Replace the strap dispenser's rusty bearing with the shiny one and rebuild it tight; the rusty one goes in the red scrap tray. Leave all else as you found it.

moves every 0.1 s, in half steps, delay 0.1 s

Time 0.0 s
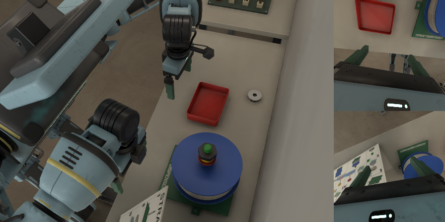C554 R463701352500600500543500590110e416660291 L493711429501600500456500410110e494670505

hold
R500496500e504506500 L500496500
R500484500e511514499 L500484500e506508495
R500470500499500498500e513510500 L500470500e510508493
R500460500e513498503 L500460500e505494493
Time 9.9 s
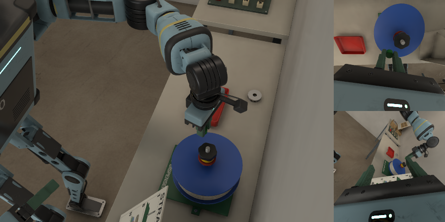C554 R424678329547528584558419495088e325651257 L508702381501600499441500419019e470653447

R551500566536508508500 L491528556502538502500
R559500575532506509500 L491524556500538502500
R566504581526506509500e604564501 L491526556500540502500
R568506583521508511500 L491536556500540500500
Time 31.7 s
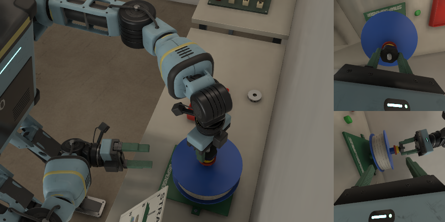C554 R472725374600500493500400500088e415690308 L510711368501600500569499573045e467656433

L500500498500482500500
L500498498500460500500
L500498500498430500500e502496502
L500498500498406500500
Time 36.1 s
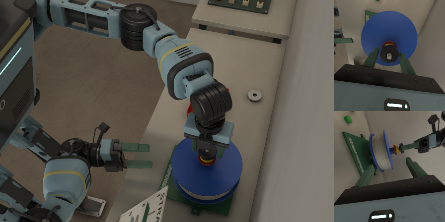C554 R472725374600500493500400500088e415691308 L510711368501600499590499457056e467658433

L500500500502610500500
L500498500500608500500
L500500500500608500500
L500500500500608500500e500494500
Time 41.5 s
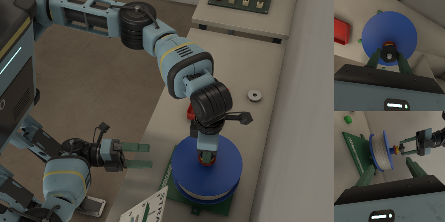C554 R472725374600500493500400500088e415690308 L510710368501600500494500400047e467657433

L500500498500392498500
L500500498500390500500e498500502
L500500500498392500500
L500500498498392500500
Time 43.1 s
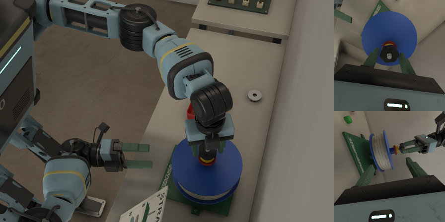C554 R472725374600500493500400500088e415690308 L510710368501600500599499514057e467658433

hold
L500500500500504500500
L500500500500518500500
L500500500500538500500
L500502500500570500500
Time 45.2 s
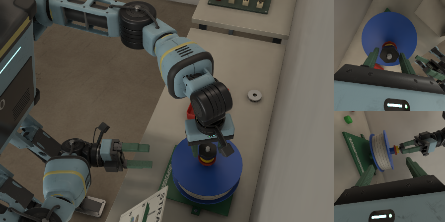C554 R472725374600500493500400500088e415691308 L510711368501600499400501506057e467656433

L500498500500608500500
L500498498500608500500
L500502502500608498500
L500502500500610500500e498494502
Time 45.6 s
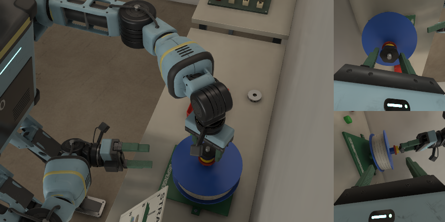C554 R472725374600500493500400500088e415691308 L510710368501600500428501569057e467656433

L500500500500610500500
L500498500500610500500
L500502500502608500500
L502500500500608498500
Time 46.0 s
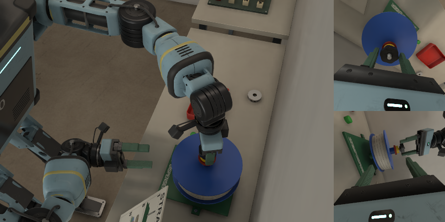C554 R472726374600500493500400500088e415690308 L510710368500600500501500600057e467655433

L500500500500604500500e500494502
L500500502500582500500
L500498498500554500460
L500500500500528500460
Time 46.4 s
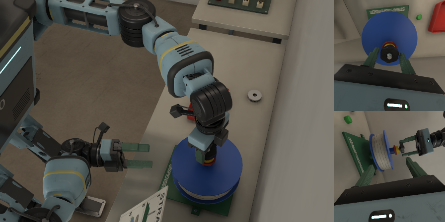C554 R472725374600500493500400500088e415690308 L510710368501600499563500577057e467655433

L500500500500510500460
L500500500500502500490
L500500500500500500490
L500500500500498500490
hold
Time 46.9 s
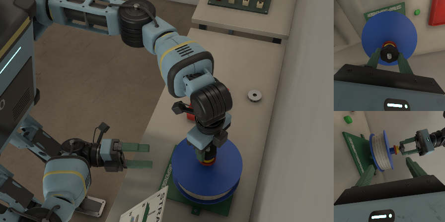C554 R472725374600500493500400500088e415690308 L510710368501600500570500572047e467655433

hold
hold
L500500500500480500500
L500500500500456500500
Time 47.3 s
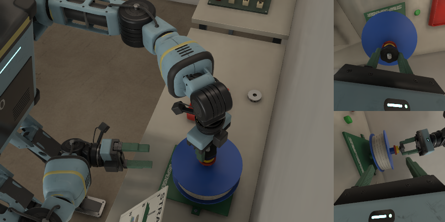C554 R472725374600500493500400500088e415690308 L510710368501600500565500576047e467655433

L500500500500428500500
L498498500500402500500e500498500
L498498500500390500500
L498498498498390500500
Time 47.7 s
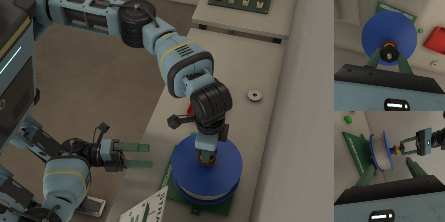C554 R472725374600500493500400500088e415690308 L510710368501600500515500599047e467655433

L498498498498388500500e502498500
L500498498498388500500
L500498498498390500500
L500496498498388500500
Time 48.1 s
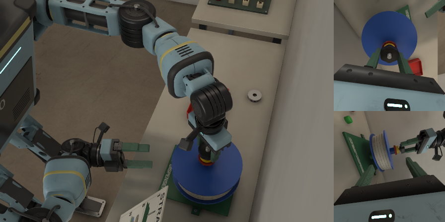C554 R472726374600500493500400500088e415690308 L510710368501600500437500577047e467655433

L500496498498388500500e500496502
L500496498498390498500
L500496498498388498500
L500496498498388498500
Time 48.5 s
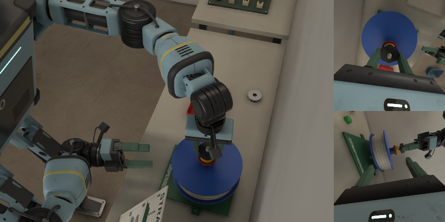C554 R472725374600500493500400500088e415690308 L510710369500600500400500495047e467656433

L500494498498388498500e502498502
L500494498498388498500
L500494498498390498500
L500494498500388500500e500496500
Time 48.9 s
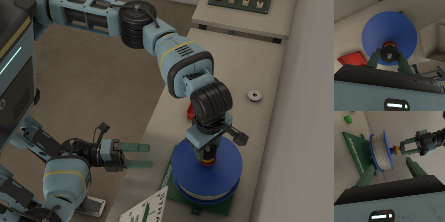C554 R472725374600500493500400500088e415690308 L510710368501600500429500430047e467656433

L500494498500388500500
L500492498500388498500
L500492498500388498500
L500492498498390500500e498496500
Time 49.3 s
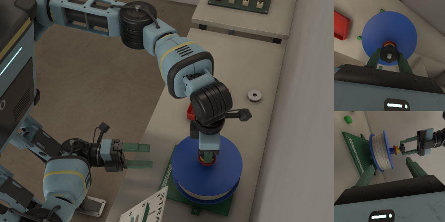C554 R472725374600500493500400500088e415691308 L510710368501600500505500400047e467657433

L500492498498390500500e500494500
L500492498500394500500e498496500
L500492500500416500500
L500500502500442500500
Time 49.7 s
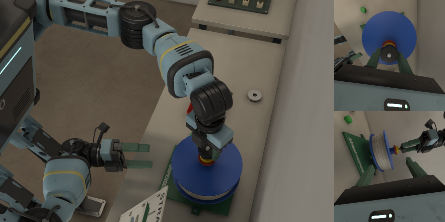C554 R472725374600500493500400500088e415690308 L510709368501600500575499433047e467656433

L500504500500470500500
hold
L500500500500498500500
hold
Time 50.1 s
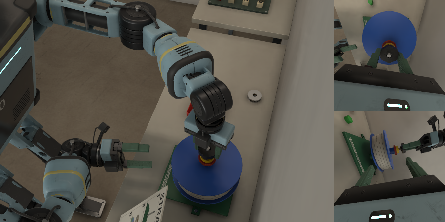C554 R472726374600500493500400500088e415691308 L510709368501600500586499449047e467657433

hold
R512506495 L500482500
R526516491498502498500 L500464502
R545528486496502498500 L498446504500502500500
R561536483 L496444508500506500500
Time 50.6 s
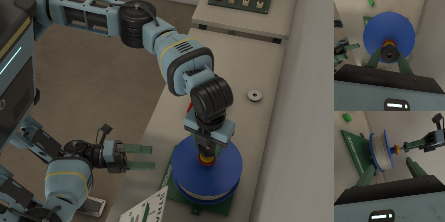C554 R475727372600500492500400500088e415691309 L510705368501600500586499449047e467655433

R561528485498500500500 L491462518500512500500
R554518490 L483492533500520500500
R550508496e511490516 L478510549500530500500e515506569
R550502498 L473518559500536502500
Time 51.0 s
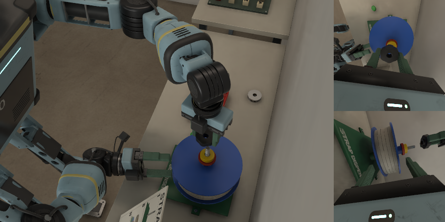C554 R487733369600499492499400502088e415692311 L508698372501600499581499442047e469652439

R548500498 L471522561500538502500
R546502496 L469522559500538502500
R540498496 L471520559502538502500
R532498499500500500460 L471522561502538502500
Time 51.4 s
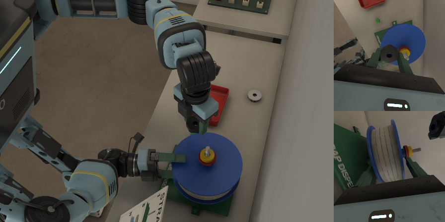C554 R498733369600499492499400502088e418690315 L502702385501600499562499421047e471655456

R518500499500500500460 L471522561500538502500
R506500500500498500460 L471520561500538500500
R500500500500500500460 L471522561500538500500e489504567
R500500500498500500460 L471524559500538502500
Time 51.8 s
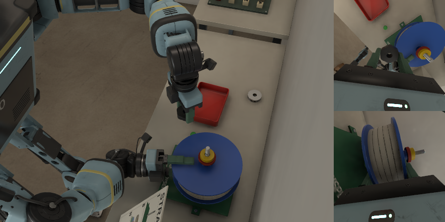C554 R503733368600499492499400502062e418689316 L496707398501600499537499407047e469658472

R500500500498500500460 L471532559500538502500
R500500498500500500460 L471546559502536502500
L472568555502532500500
L480586543500528500500
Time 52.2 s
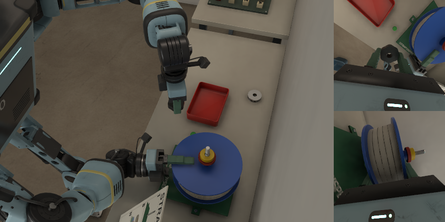C554 R503733368600499492499400502062e418689316 L489716413500600500506500400047e464663488

L485600531500520502500
L491606518500510500500e486538509
L496602506e492536496
L498594502e494538490
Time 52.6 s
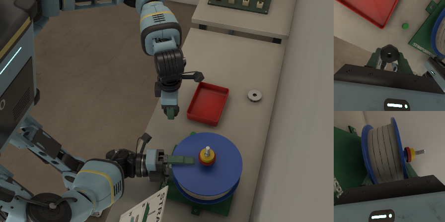C554 R503733368600499492499400502062e418689316 L486735419500600500494500400047e462669491

L498572500500500500500e496532490
L500542500e498518494
L500526500
L500520500
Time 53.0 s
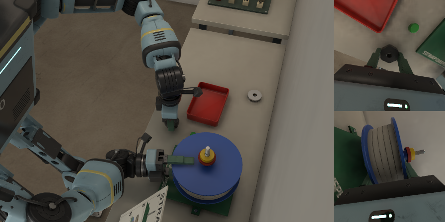C554 R503733368600499492499400502062e418689316 L486751419500600500494500400047e461676489

hold
L500504498
L500504500
hold
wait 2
